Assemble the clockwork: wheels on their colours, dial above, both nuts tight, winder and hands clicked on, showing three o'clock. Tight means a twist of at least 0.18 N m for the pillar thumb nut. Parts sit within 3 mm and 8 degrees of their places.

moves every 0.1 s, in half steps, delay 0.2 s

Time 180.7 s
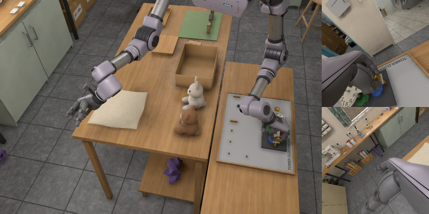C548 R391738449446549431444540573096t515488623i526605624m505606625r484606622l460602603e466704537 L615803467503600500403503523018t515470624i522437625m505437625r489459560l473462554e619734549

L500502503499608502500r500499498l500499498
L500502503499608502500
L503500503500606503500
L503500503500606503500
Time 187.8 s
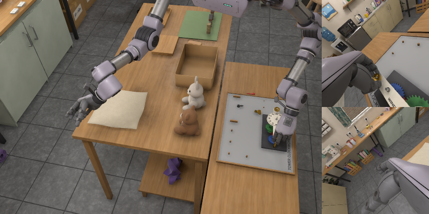C548 R391738449446549431444540573096t515488623i526605624m505606625r484606622l460602603e466704537 L615804468498600497553504584016t514469624i522437625m505438625r489460562l473462556e658710549

L502502501500564500500r500499497l500499498
L503502500500566500500
L503502500501572498500
L500500500503572500500m500518491r500499498l500499498
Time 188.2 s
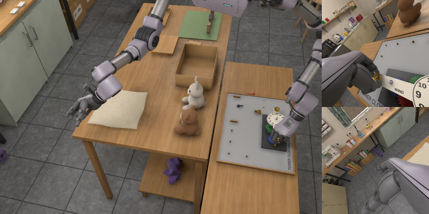C548 R391738449446549431444540573096t515488623i526605624m505606625r484606622l460602603e466704537 L615804468497600498589503546016t515469624i522437625m505438625r488459558l473462553e666701529

L500500500502574501500
L500500500502574501500
L500500500503556500500
L500500500501526498500
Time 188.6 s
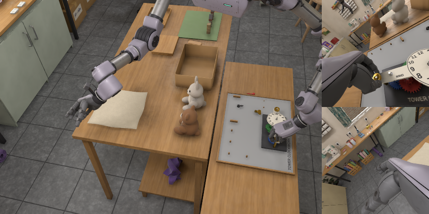C548 R391738449446549431444540573096t515488623i526605624m505606625r484606622l460602603e466704537 L615804468497600499600503502016t515469624i522437625m505438625r488458556l472461551e664702521

hold
hold
hold
L502502501500520500500
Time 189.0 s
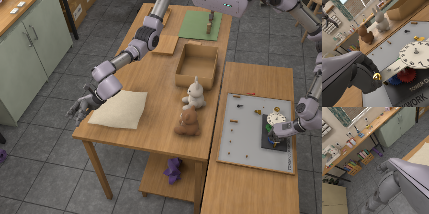C548 R391738449446549431444540573096t515488623i526605624m505606625r484606622l460602603e466704537 L615804468497600501597503477016t517469624i522437625m505439625r488458556l472460551e660706518

L502502501500540500500t501466485i498520492m500516492r500499500l500499500
L502500501500550500500
L502500501501546498500
L502500501501530498500
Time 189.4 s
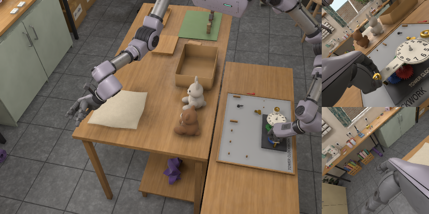C548 R391738449446549431444540573096t515488623i526605624m505606625r484606622l460602603e466704537 L615804468496600501589504455016t517469624i522437625m505439625r488457556l472460551e656710516

Lt499466485
hold
hold
hold
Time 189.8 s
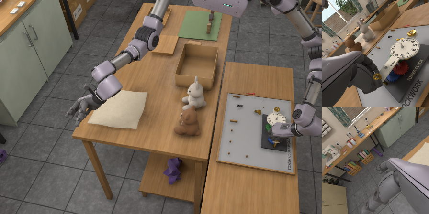C548 R391738449446549431444540573096t515488623i526605624m505606625r484606622l460602603e466704537 L615804468497600502583504445017t518469624i522436626m505439625r488457556l472460551e653712515

Lt498482494i499510497m500508497
Lt501500500i500501500m500501500
Lt500501500i500499500m500499500
hold
Lt499500500i500499500m500499500
Lt499500500
Lt499504499i500495499m500496499
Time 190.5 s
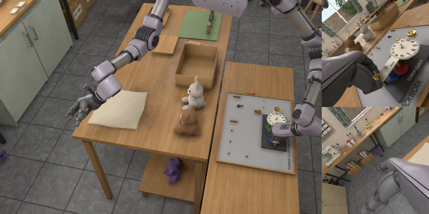C548 R391738449446549431444540573096t515488623i526605624m505606625r484606622l460602603e466704537 L615804468497600502583504444021t518472624i522434626m505436626r488457556l472460551e653712515

Lt498507500i501494500m500493499r500502505l500502504
Lt498505500i500496500m500492499r500503506l501503505
Lm500497500r500502507l501502506
L500492500t499500500r500501505l500501504
L500478500r500500504l500500503
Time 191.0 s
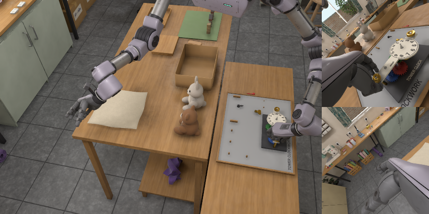C548 R391738449446549431444540573096t515488623i526605624m505606625r484606622l460602603e466704537 L615804468497600502583503444033t516477624i523429626m505429625r489459560l473462554e653712515

L500476500l500500502
L498486499
L497496500
hold
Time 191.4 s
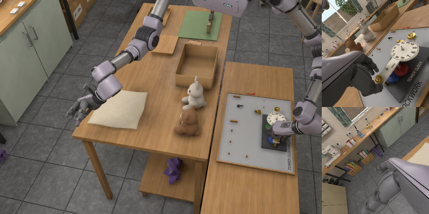C548 R391738449446549431444540573096t515488623i526605624m505606625r484606622l460602603e466704537 L615800468498600502583503444033t515477624i523429626m505429625r489460565l473463559e656709514

hold
hold
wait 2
L497492521500492500500
L493484547500484500500
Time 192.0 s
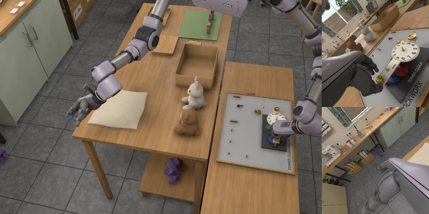C548 R391738449446549431444540573096t515488623i526605624m505606625r484606622l460602603e466704537 L615800468497600502583503444033t515477624i523429626m505429625r489460566l473462559e656709514

L491486577501474498500
L486494596501464498500
L482500609498456499500
L484504613498452499500
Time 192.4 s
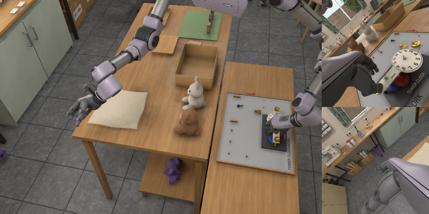C548 R391738449446549431444540573096t515488623i526605624m505606625r484606622l460602603e466704537 L613797479498600502590503457033t515477624i523429626m505429625r489460566l473462559e667698521

L482508609500452500500
L482514606500452500500
L483518599498458499500
L485524588498464499500
